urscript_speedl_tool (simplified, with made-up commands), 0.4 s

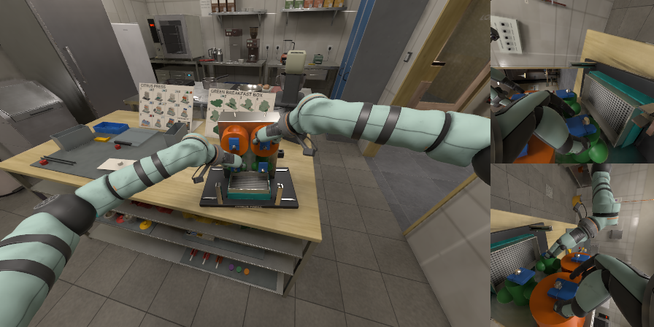R 63 288 461, 2 74 67, -100 3 0, 29, tips 13 11 104, 13 68 106, 6 37 61. L -39 390 465, 2 76 65, -100 1 2, 29, tips 12 -11 104, 13 -67 106, 5 -37 62. Base. Camera 546, 0 63 78, 100 0 0

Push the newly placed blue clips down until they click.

right: speedl(in_tool([-0.047, -0.006, -0.045, -0.02, 0.07, 0.07]), a=5)
right: rq_move(164)
right: set_thumb([0.000, 0.000, 0.000])
right: set_index([0.000, 0.000, 0.000])
right: set_middle([0.000, 0.000, 0.003])
left: speedl(in_tool([-0.046, 0.000, -0.049, 0.00, 0.00, 0.03]), a=5)
left: rq_move(164)
left: set_thumb([0.000, 0.000, 0.000])
left: set_index([0.000, 0.000, 0.000])
left: set_middle([0.000, 0.000, 0.000])
set_base([0.000, 0.000, 0.000])
